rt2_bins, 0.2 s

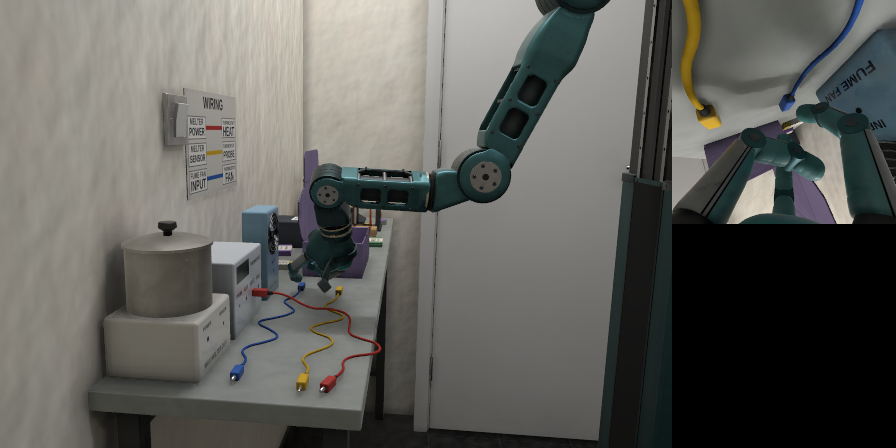R 535 -95 834, 46 -61 -65, 73 -16 66, 35, tips 0 29 106, 21 12 152, -21 12 152. Base. Camera 363 1014 1130, 10 -98 -17, -99 -11 1

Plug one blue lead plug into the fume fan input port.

0 129 130 128 144 113 95 196 128 128 128 128 128 128 128 128 128 128 128 128
